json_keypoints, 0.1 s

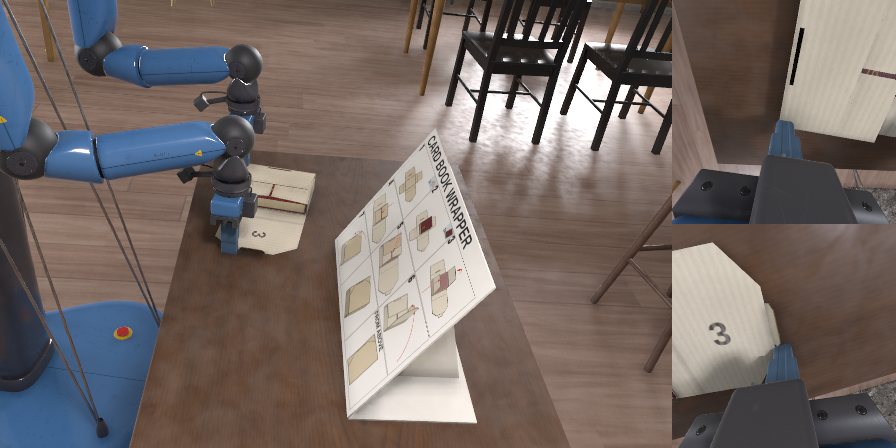R 425 -95 14, 0 -5 -100, -2 -100 5, 0. L 391 176 43, 1 4 -100, -4 -100 -4, 0. Base. Camera 632 -1012 749, -1 82 -58, 99 9 11
{"right": {"points": [425.2, -88.8, 133.3, 425.4, -85.1, 13.0, 424.9, -105.1, 14.0]}, "left": {"points": [390.0, 171.8, 162.9, 390.5, 166.2, 42.6, 391.3, 186.2, 43.4]}, "base": [0.0, 0.0, 0.000]}

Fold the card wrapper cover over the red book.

{"right": {"points": [426.5, -87.0, 138.3, 426.6, -82.5, 18.0, 426.2, -102.8, 18.9]}, "left": {"points": [390.9, 172.2, 157.0, 390.7, 166.0, 36.7, 391.5, 186.2, 37.4]}, "base": [0.1, 0.0, 0.000]}
